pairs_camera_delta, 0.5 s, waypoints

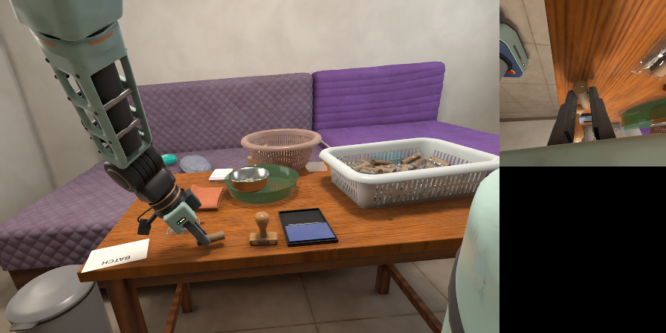R -92 168 577, 50 74 45, -38 -28 88, 17. Camera 359, -8 -94 -33

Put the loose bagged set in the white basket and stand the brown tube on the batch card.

position x=-45 y=-50 z=-21 rotation rx=-6.4 ry=-2.7 rz=+19.3 grip=-17
